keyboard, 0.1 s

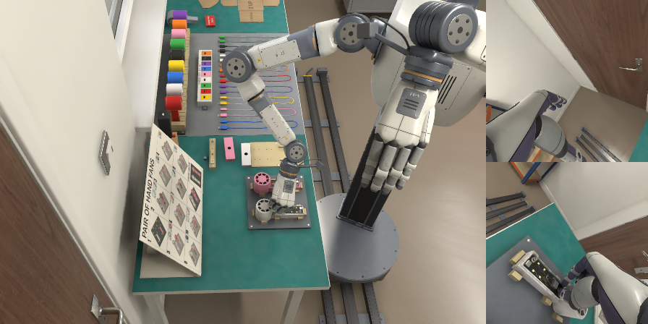R 146 1288 765, -34 94 -2, 5 0 -100, 0, tips 15 36 125, 16 55 126, 6 44 72, -10 40 65, -21 39 58. L 243 584 453, 0 100 0, 41 0 91, 96, tips 15 12 123, 21 -106 124, 4 -106 125, -13 -107 122, -28 -104 102. Base. Camera 1342, 2 80 60, 100 -2 0

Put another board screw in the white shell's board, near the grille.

R> z5 index 0 1 0
